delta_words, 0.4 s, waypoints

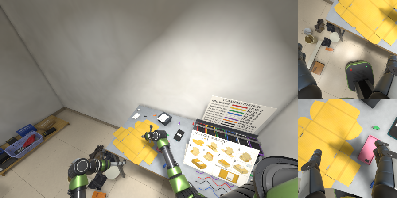R 18 813 540, 7 84 53, 100 -6 -3, 126, tips 0 -75 146, 12 74 147, -12 74 147. L -268 779 320, 2 87 50, 100 0 -4, 126, tips 0 103 127, 12 -102 129, -12 -102 129. Base. Head -13 37. Camera 1776, 0 60 80, 100 0 0

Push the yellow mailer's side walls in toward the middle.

R left 14 up 4 near 6 tipnear 3 ccw 3 tipleft 4t500500500i500500500m500500500 L right 0t500500500i500499499m500499499
